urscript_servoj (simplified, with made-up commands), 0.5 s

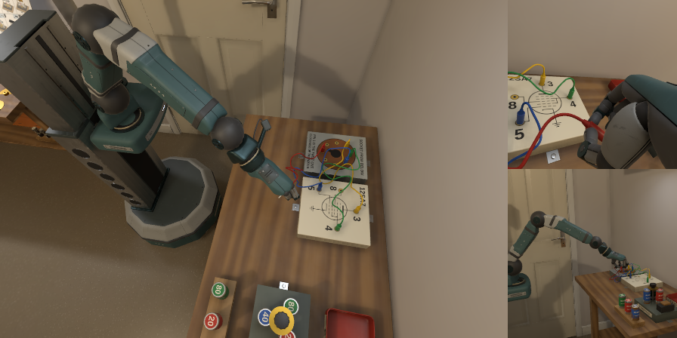R joints 24 28 93 12 27, 684 -247 932, 31 16 -94, 70 -71 11, 0, tips 17 36 105, 19 55 108, 6 44 63. Torso joints 491. Base. Camera 675 -560 1556, -13 50 -85, 98 17 -5
servoj([0.4197, 0.4863, 1.6171, 0.2179, 0.4705])
rq_move(255)
set_thumb([0.017, 0.036, 0.105])
set_index([0.019, 0.055, 0.108])
set_middle([0.006, 0.044, 0.063])
set_torso([0.491])
set_base([0.000, 0.000, 0.0000])

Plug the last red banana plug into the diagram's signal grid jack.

servoj([0.3284, 0.6721, 1.4182, 0.1081, 0.8891])
set_thumb([0.020, 0.053, 0.095])
set_index([0.024, 0.035, 0.093])
set_base([0.000, 0.000, -0.0001])
